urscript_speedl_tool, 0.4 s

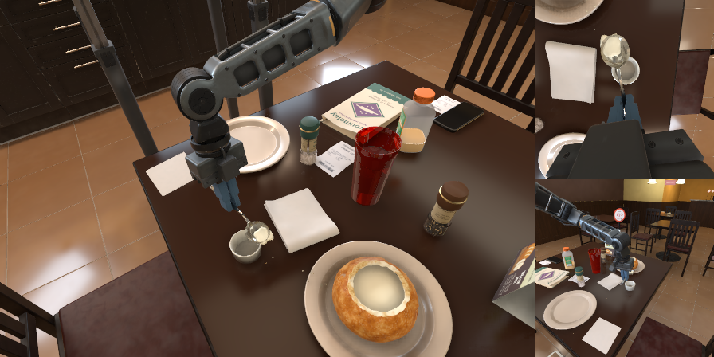R -111 478 393, 9 98 -18, -76 -5 -65, 8. Camera 592, -5 73 68, 100 7 0

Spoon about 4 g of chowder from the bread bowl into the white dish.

speedl(in_tool([-0.070, 0.027, 0.009, 0.09, 0.22, 0.02]), a=5)
rq_move(254)
